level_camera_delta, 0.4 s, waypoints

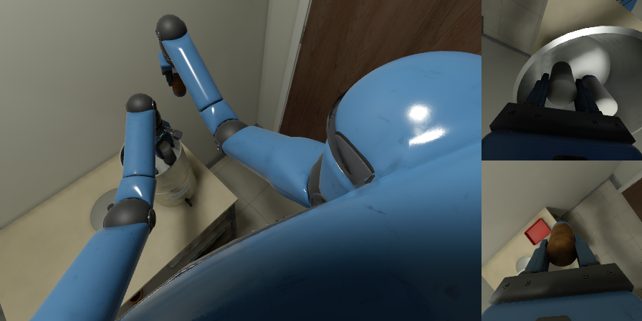R -224 535 638, -20 94 28, 95 12 27, 48. L -280 683 439, 0 100 0, -50 0 -86, 49. Base. Head -37 60. Camera 948, 0 87 50, 100 0 0

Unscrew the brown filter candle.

R500500501500500500489 L500503500500603500489 B500500500
